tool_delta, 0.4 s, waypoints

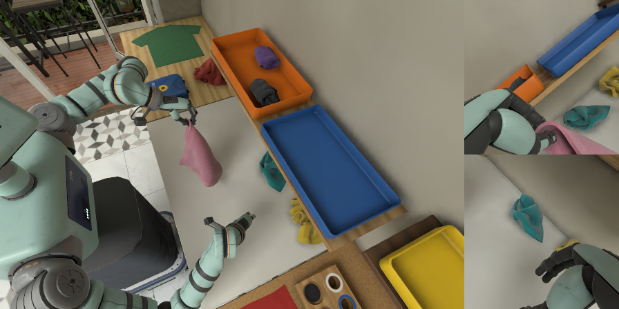R 38 793 181, -10 99 14, 80 0 60, 44, tips 12 11 105, 18 68 106, 3 68 106. L -126 530 424, 26 96 -8, -90 21 -38, 0, tips 15 -36 103, 15 -49 106, 4 -42 103. Base. Camera 1696, 1 86 51, 100 -1 0

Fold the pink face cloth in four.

R499500500500500500500t500500500i500500500m500499500 L501500500t500483492i502515494m500502499 B500500500
